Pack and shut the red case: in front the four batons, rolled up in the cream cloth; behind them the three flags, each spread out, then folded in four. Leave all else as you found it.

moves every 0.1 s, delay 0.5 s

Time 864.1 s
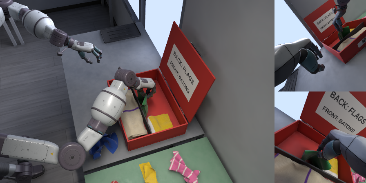C551 R517776466502600501594498533000t520549654i530567656m506565655e429751363 L433761522534594502406534495029t521467653i530417655m506417654e294705583

R514517505
R505507502
hold
hold
hold
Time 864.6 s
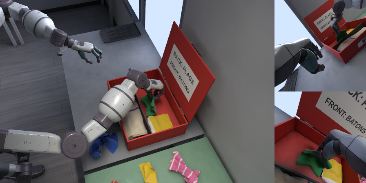C551 R529786470499600500594501533000t520549654i530567656m506565655e430748374 L433761522534594502406534495029t521467653i530417655m506417654e294705583

hold
R507508503501500498500
R513515505502500495500
R515520506502500493500
R513520505503500493500
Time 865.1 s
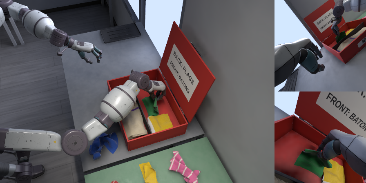C551 R530788470500600500594500533000t520549654i530567656m506565655e429748375 L433761522534594502406534495029t521467653i530417655m506417654e294705583

R509519504503500493500
R505517502502500494500
R502511501
hold
hold
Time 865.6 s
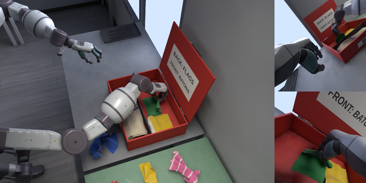C551 R535794472507600503594492533000t520549654i530567656m506565655e428751378 L433761522534594502406534495029t521467653i530417655m506417654e294705583

hold
hold
R499500500501500498500t502513496
R499501500502500497500t502508498i499495498m500500499
R499502499501500497500t501499499i500503499m500506500
